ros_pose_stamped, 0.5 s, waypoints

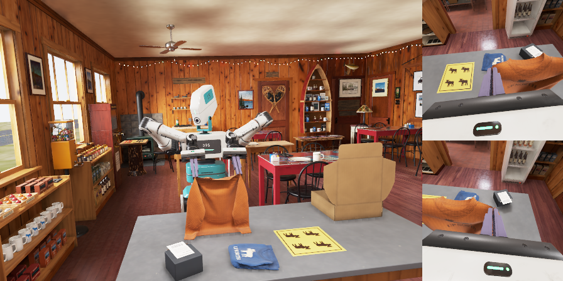R 610 -111 308, 79 0 -62, -4 -100 -5, 4. L 610 117 307, 79 -1 -62, 3 -100 5, 4. Base. Camera 1981 -195 672, -98 12 -13, 13 99 -4
right_pose: {position: {x: 0.6097, y: -0.1105, z: 0.3080}, orientation: {x: -0.898, y: 0.026, z: -0.438, w: 0.012}}
right_gripper: {position: 0.0035}
left_pose: {position: {x: 0.6098, y: 0.1166, z: 0.3069}, orientation: {x: 0.899, y: 0.022, z: 0.437, w: 0.015}}
left_gripper: {position: 0.0036}
base: {forward: 0.0000, left: 0.0000, turn_left: 0.000}

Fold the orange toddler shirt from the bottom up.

right_pose: {position: {x: 0.6388, y: -0.1100, z: 0.3720}, orientation: {x: -0.898, y: 0.026, z: -0.439, w: 0.013}}
right_gripper: {position: 0.0000}
left_pose: {position: {x: 0.6391, y: 0.1165, z: 0.3719}, orientation: {x: 0.898, y: 0.021, z: 0.439, w: 0.015}}
left_gripper: {position: 0.0000}
base: {forward: -0.0001, left: 0.0000, turn_left: 0.000}
